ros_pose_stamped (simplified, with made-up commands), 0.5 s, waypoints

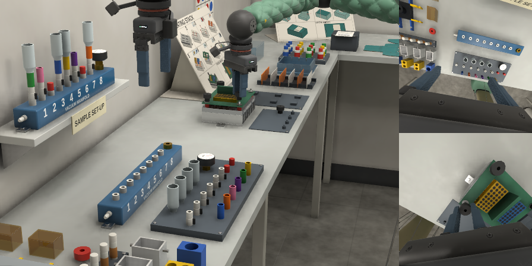R 681 -112 105, 0 0 -100, 77 -63 0, 25. L 693 556 329, 0 0 -100, 0 -100 0, 110. Base. Camera 195 1803 678, 29 -90 -34, -95 -31 0
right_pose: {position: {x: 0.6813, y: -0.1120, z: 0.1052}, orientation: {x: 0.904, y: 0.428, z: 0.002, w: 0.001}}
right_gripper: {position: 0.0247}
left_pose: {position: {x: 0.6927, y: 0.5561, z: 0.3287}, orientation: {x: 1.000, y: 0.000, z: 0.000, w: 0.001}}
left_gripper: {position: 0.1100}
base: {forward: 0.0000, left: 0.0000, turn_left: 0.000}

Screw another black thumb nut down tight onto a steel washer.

right_pose: {position: {x: 0.6808, y: -0.1122, z: 0.0940}, orientation: {x: 0.902, y: 0.431, z: 0.001, w: 0.001}}
right_gripper: {position: 0.0153}
left_pose: {position: {x: 0.6928, y: 0.5561, z: 0.3286}, orientation: {x: 1.000, y: 0.000, z: 0.000, w: 0.000}}
